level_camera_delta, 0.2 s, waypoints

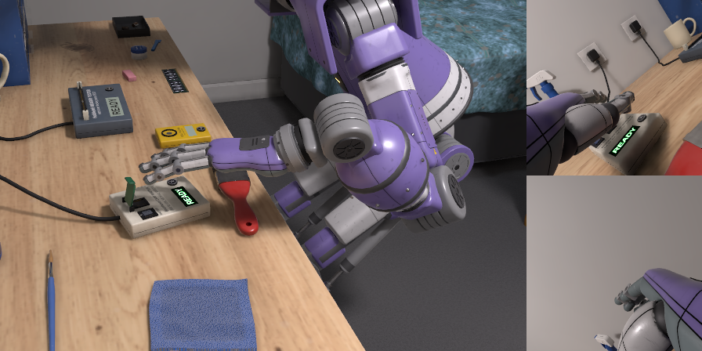R -174 115 1062, 17 27 -95, -97 -13 -21, 96, tips 15 -12 123, 21 106 124, 4 106 125, -13 107 122. L -61 503 784, -43 90 1, 90 43 -3, 41, tips 68 -88 86, 33 -138 102, 6 -149 107, -22 -138 104. Camera 533, 2 50 86, 100 -3 0

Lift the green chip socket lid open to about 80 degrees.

R500500500 L530450500501500507507t500500500i501493491m500492490r499490490
